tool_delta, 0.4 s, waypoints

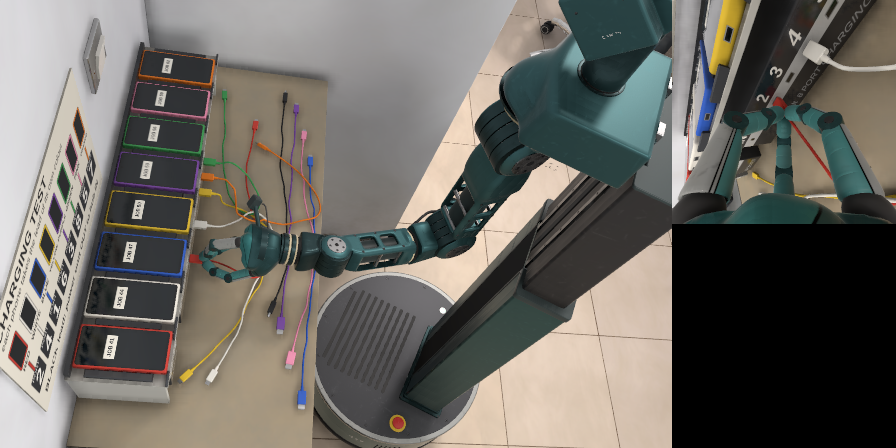R -56 1164 537, -85 53 3, 53 85 -1, 3, tips 0 -9 151, 8 5 152, -9 5 152. Base. Camera 1228, 15 87 47, 99 -17 0

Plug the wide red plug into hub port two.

R500495509500500501502t500498501i501501501m499500501 B500500500
